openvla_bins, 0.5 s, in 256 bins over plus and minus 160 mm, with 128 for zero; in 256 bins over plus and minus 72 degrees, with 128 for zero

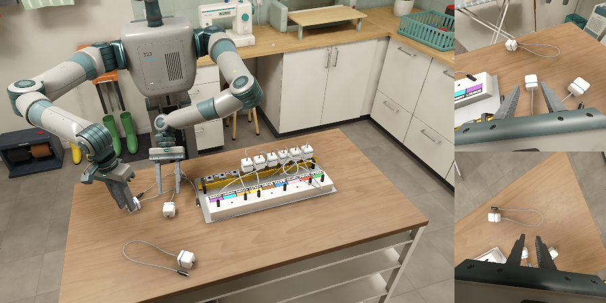R -316 169 1034, 14 77 62, -91 -14 39, 29. L -220 150 1245, 6 99 -10, -100 6 0, 57. Base. Camera 949, -5 -79 -62

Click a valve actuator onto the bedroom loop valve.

112 130 119 124 90 107 57 126 134 132 128 128 128 114 128 128 128
